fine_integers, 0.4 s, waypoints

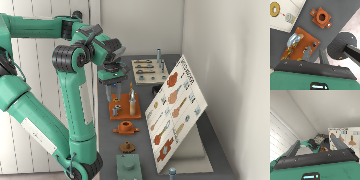R 415 -362 455, 75 65 -7, 57 -71 -42, 110. L 531 -91 96, 2 -7 -100, -99 -12 -1, 30. Camera -7 -1615 951, 34 82 -45, 92 -38 0
41499,-36191,45467,-18583,-2656,-14697,11000,53055,-9138,9576,23144,-20587,1006,3014

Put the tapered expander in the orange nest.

41500,-36193,45467,-18590,-2661,-14712,11000,53358,-8975,8529,24341,-13033,7552,2714
